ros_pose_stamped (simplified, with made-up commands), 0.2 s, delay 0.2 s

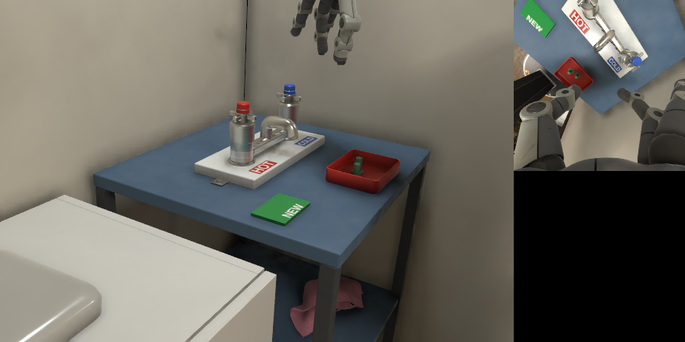R 573 -78 226, 1 0 -100, 82 -57 1, 64, tips 0 -45 176, 30 124 158, 0 43 178, -30 124 157. Base. Camera 51 741 369, 59 -71 -38, -75 -66 4
pose: {position: {x: 0.5727, y: -0.0784, z: 0.2255}, orientation: {x: 0.887, y: 0.463, z: 0.007, w: 0.003}}
gripper: {position: 0.0645}
thumb: {thumb_x: 0.0000, thumb_y: -0.0446, thumb_z: 0.1760}
index: {index_x: 0.0303, index_y: 0.1241, index_z: 0.1575}
middle: {middle_x: 0.0000, middle_y: 0.0432, middle_z: 0.1779}
ring: {ring_x: -0.0303, ring_y: 0.1240, ring_z: 0.1571}
base: {forward: 0.0000, left: 0.0000, turn_left: 0.000}

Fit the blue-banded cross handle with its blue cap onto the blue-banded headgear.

pose: {position: {x: 0.5685, y: -0.0779, z: 0.2234}, orientation: {x: 0.886, y: 0.463, z: 0.003, w: 0.000}}
gripper: {position: 0.0651}
thumb: {thumb_x: 0.0000, thumb_y: -0.0445, thumb_z: 0.1760}
index: {index_x: 0.0303, index_y: 0.1238, index_z: 0.1578}
middle: {middle_x: 0.0000, middle_y: 0.0435, middle_z: 0.1787}
ring: {ring_x: -0.0303, ring_y: 0.1242, ring_z: 0.1574}
base: {forward: -0.0001, left: 0.0000, turn_left: 0.000}
